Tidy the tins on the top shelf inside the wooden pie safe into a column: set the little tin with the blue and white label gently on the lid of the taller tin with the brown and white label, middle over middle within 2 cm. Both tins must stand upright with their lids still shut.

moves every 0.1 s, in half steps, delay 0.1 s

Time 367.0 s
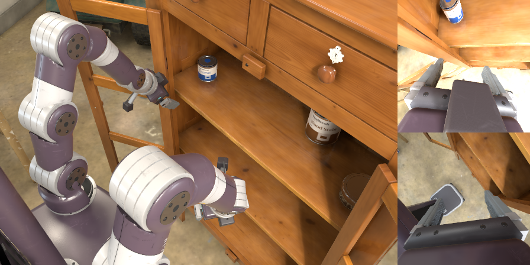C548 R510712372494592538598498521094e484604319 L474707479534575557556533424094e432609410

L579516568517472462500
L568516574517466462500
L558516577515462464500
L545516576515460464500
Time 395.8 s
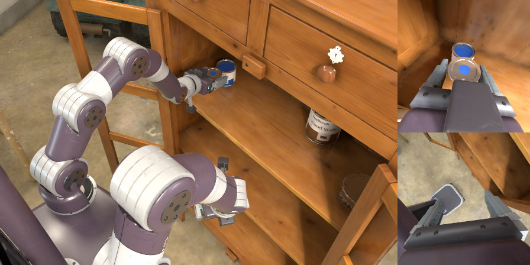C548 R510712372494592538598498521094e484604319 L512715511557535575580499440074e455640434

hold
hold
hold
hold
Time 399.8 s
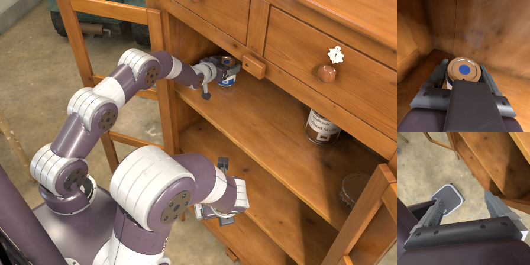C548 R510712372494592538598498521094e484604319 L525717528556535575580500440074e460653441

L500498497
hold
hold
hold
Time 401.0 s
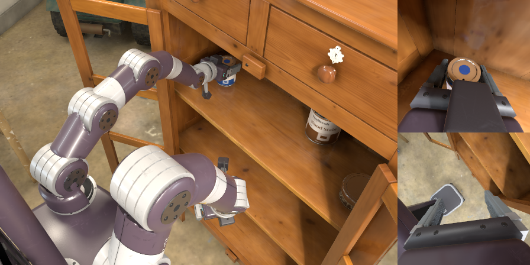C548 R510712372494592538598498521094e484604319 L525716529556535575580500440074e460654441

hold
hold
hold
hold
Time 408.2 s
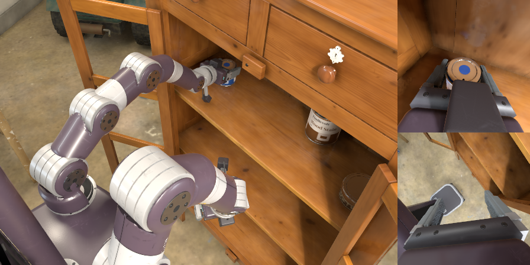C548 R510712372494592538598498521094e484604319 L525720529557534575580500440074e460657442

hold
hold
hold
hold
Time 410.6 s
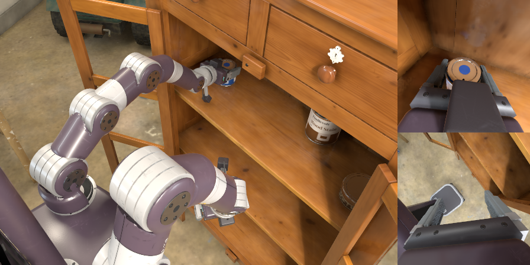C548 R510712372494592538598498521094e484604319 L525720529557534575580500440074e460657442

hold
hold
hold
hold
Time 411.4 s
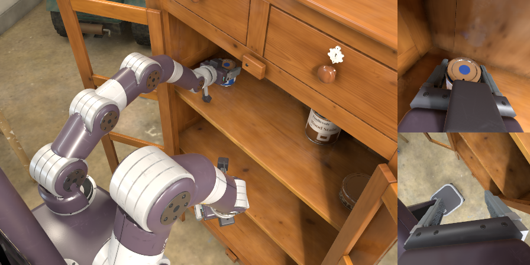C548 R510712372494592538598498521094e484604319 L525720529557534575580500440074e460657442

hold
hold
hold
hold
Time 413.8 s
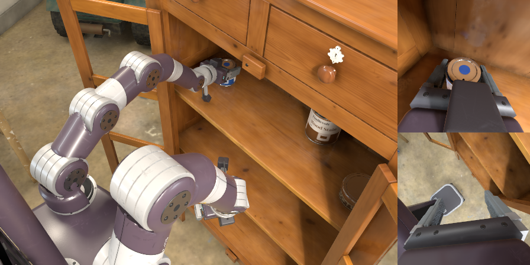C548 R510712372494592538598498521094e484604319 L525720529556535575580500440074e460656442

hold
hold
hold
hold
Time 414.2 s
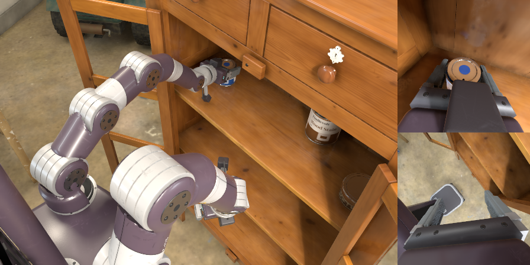C548 R510712372494592538598498521094e484604319 L525720529556535575580500440074e460656442

hold
hold
hold
hold
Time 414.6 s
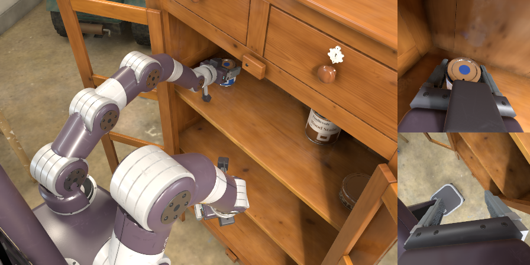C548 R510712372494592538598498521094e484604319 L525720529556535575580500440074e460656442

hold
hold
hold
hold
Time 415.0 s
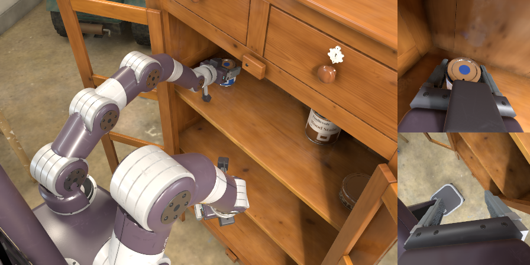C548 R510712372494592538598498521094e484604319 L525720529556535575580500440074e460656442

hold
hold
hold
hold
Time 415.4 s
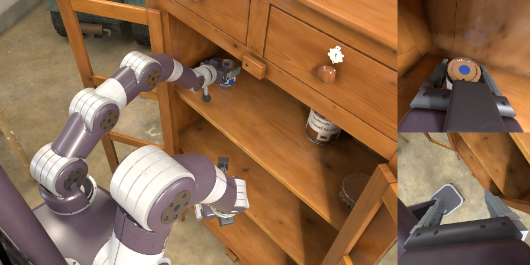C548 R510712372494592538598498521094e484604319 L525720529556535575580500440074e460656442

hold
hold
hold
hold
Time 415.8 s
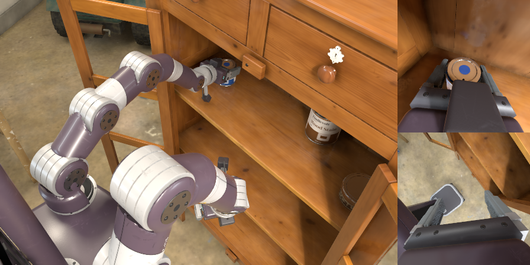C548 R510712372494592538598498521094e484604319 L525720529556535575580500440074e460656442

hold
hold
hold
hold
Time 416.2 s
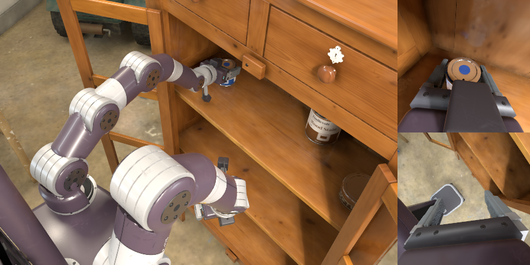C548 R510712372494592538598498521094e484604319 L525720529556535575580500440074e460656442

hold
hold
hold
hold
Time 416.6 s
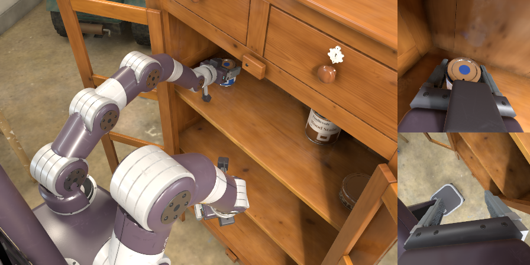C548 R510712372494592538598498521094e484604319 L525720529556535575580500440074e460656442

hold
hold
hold
hold
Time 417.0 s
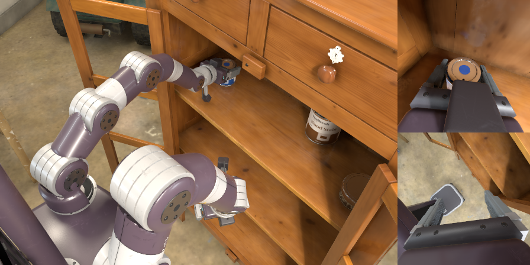C548 R510712372494592538598498521094e484604319 L525720529556535575580500440074e460656442

hold
hold
hold
hold
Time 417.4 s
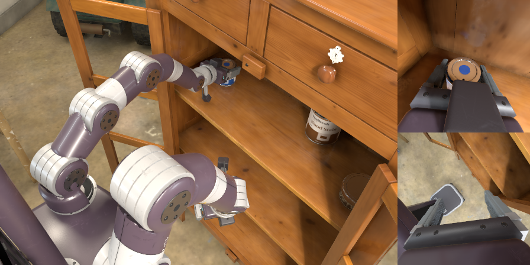C548 R510712372494592538598498521094e484604319 L525720529556535575580500440074e460656442

hold
hold
hold
hold
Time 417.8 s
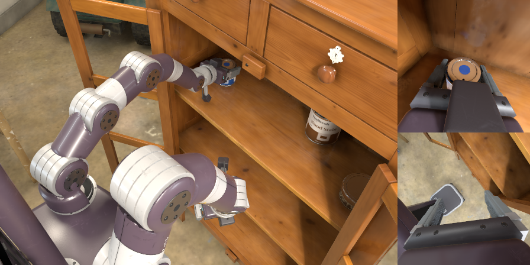C548 R510712372494592538598498521094e484604319 L525720529556535575580500440074e460656442

hold
hold
hold
hold
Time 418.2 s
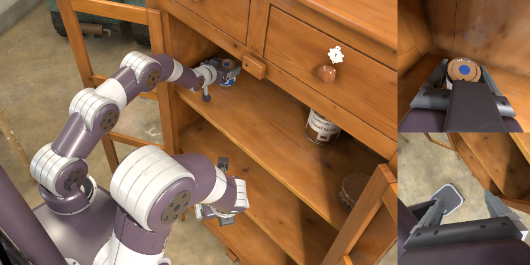C548 R510712372494592538598498521094e484604319 L525720529556535575580500440074e460656442

hold
hold
hold
hold
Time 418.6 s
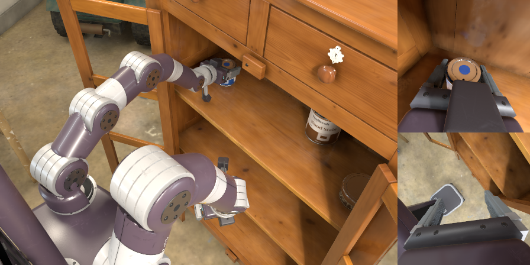C548 R510712372494592538598498521094e484604319 L525720529556535575580500440074e460656442

hold
hold
hold
hold
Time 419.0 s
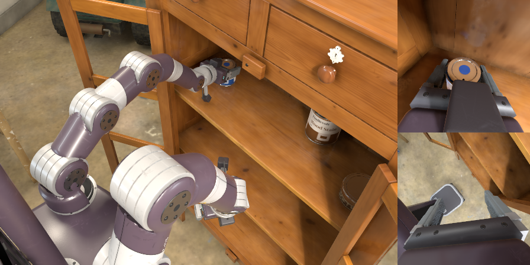C548 R510712372494592538598498521094e484604319 L525720529556535575580500440074e460656442

hold
hold
hold
hold
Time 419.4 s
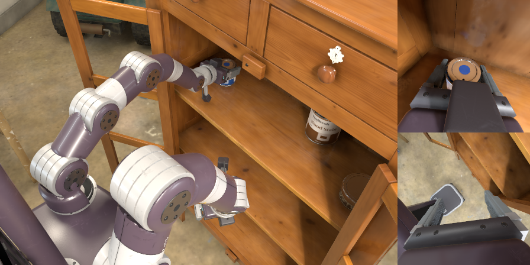C548 R510712372494592538598498521094e484604319 L525720529556535575580500440074e460656442

hold
hold
hold
hold
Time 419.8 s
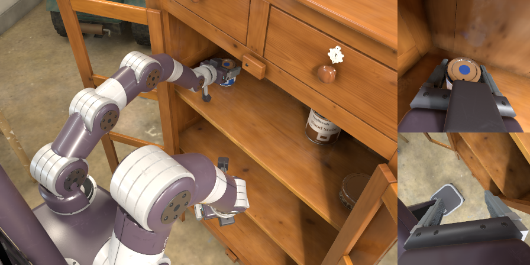C548 R510712372494592538598498521094e484604319 L525720529556535575580500440074e460656442

hold
hold
hold
hold
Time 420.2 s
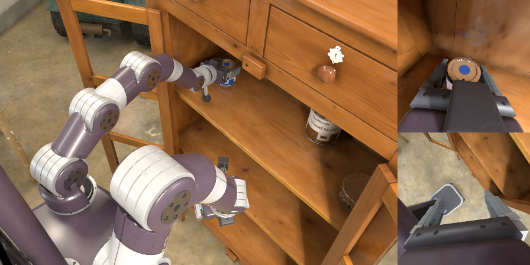C548 R510712372494592538598498521094e484604319 L525720529556535575580500440074e460656442

L500492497
L500486497
L499484498
L499488498
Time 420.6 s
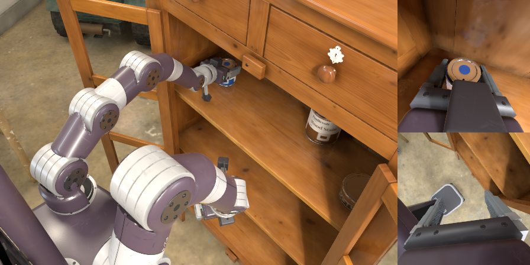C548 R510712372494592538598498521094e484604319 L525719529556535575580500440074e460655442

L499496498
L499504498
L499508498
L499508498
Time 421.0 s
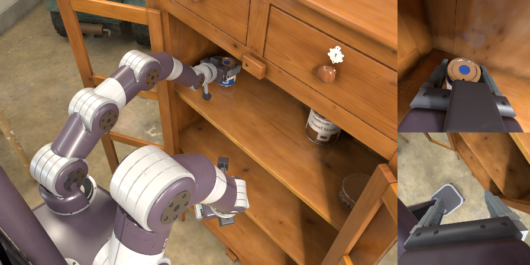C548 R510712372494592538598498521094e484604319 L525718529556535575580500440074e460655442

L499508498
L499508498
L500506497
L499506496
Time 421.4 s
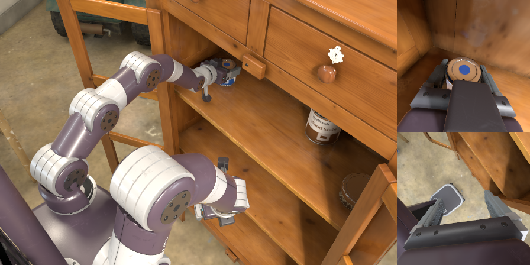C548 R510712372494592538598498521094e484604319 L525720529556535575580500440074e460657442

L499508496
L499510498
L499512498
L498514497
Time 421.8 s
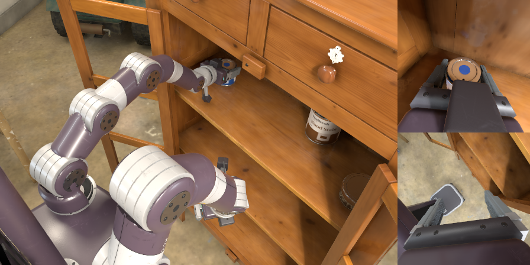C548 R510712372494592538598498521094e484604319 L525720529557534575580500440074e460657442

hold
hold
hold
hold
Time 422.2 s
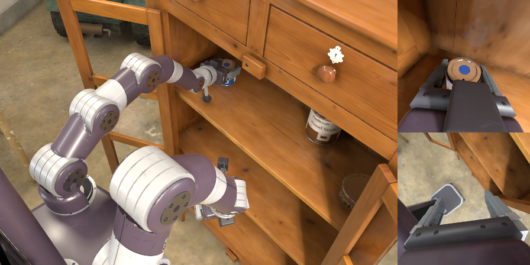C548 R510712372494592538598498521094e484604319 L525720529557534575580500440074e460658442

hold
hold
hold
hold
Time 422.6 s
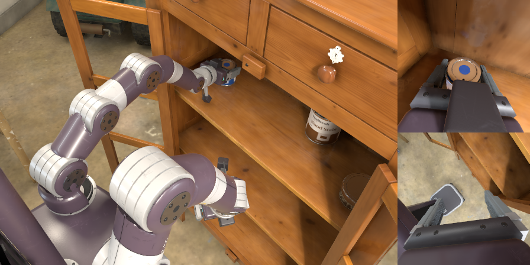C548 R510712372494592538598498521094e484604319 L525720529557534575580500440074e460658442

hold
hold
hold
hold
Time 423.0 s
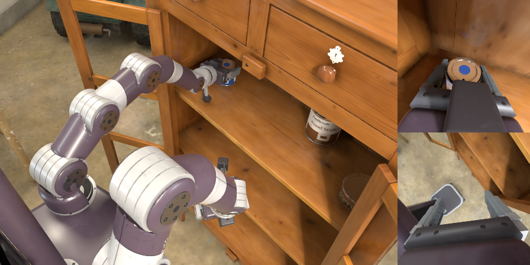C548 R510712372494592538598498521094e484604319 L525720529557534575580500440074e460658442

hold
hold
hold
hold
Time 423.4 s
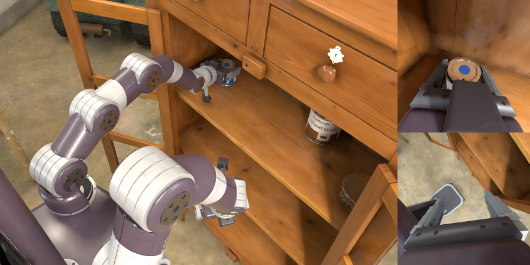C548 R510712372494592538598498521094e484604319 L525720529557534575580500440074e460658442

hold
L500510497
L500506497
L500504497
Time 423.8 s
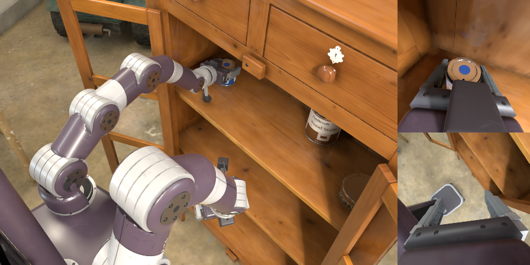C548 R510712372494592538598498521094e484604319 L525720529557534575580500440074e460657442

L499500498
hold
hold
hold
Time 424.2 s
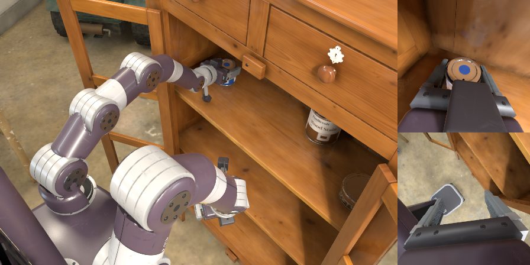C548 R510712372494592538598498521094e484604319 L525720529557535575580500440074e460657442

hold
hold
L499500496500498500509
L500498497
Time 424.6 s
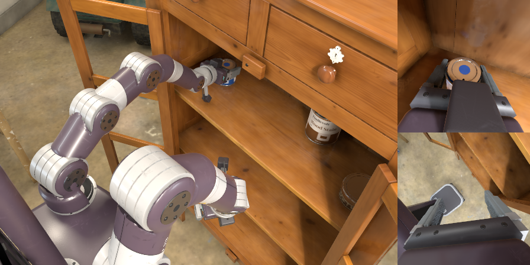C548 R510712372494592538598498521094e484604319 L525720529556535575580500440074e460657442

L500496497
L499494498500502500509
L499492498
L499494498500500500500
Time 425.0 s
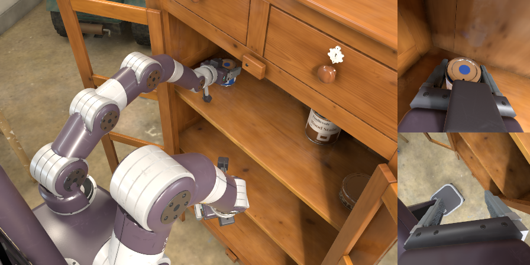C548 R510712372494592538598498521094e484604319 L525720529556535575580500440074e460657442

hold
hold
hold
hold
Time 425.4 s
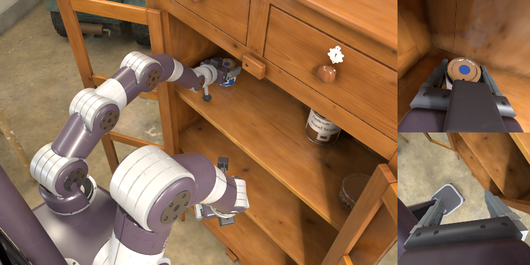C548 R510712372494592538598498521094e484604319 L525720529556535575580500440074e460656442

hold
hold
hold
hold
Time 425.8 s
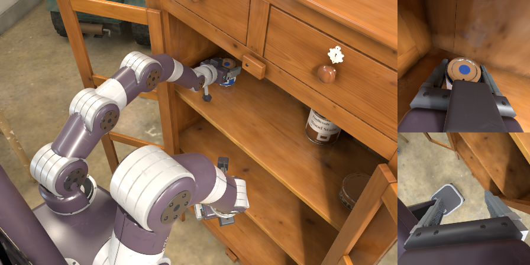C548 R510712372494592538598498521094e484604319 L525720529556535575580500440074e460656442

hold
hold
hold
hold
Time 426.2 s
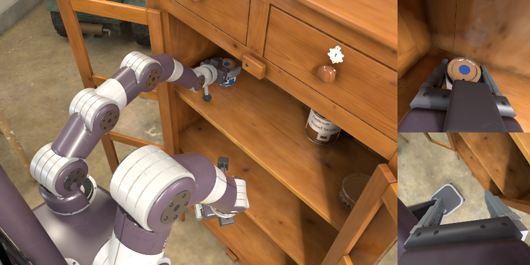C548 R510712372494592538598498521094e484604319 L525720529556535575580500440074e460656442

hold
hold
hold
hold
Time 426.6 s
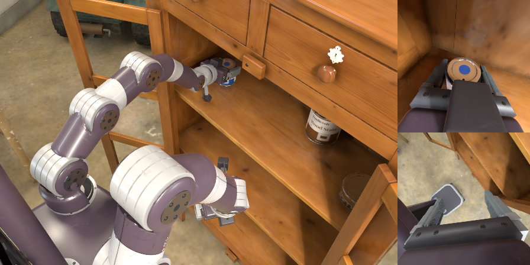C548 R510712372494592538598498521094e484604319 L525720529556535575580500440074e460656442

hold
hold
hold
hold
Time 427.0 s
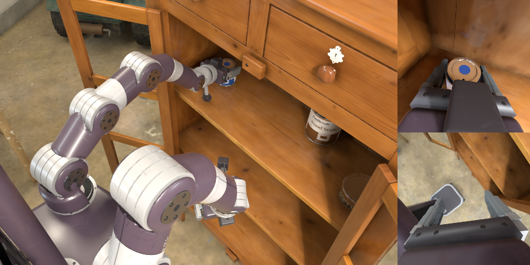C548 R510712372494592538598498521094e484604319 L525720529556535575580500440074e460656442

hold
hold
L498488497500500500490
L498480497
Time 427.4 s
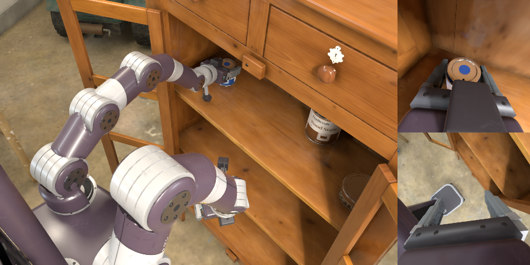C548 R510712372494592538598498521094e484604319 L525720529556535575580500440074e460656442

L499476498
L500478497
hold
L499496498
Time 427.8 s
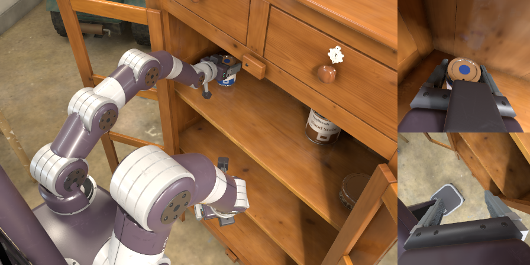C548 R510712372494592538598498521094e484604319 L525716529556535575580500440074e460653441

L499504498
L499512498
L499516498
L499514498
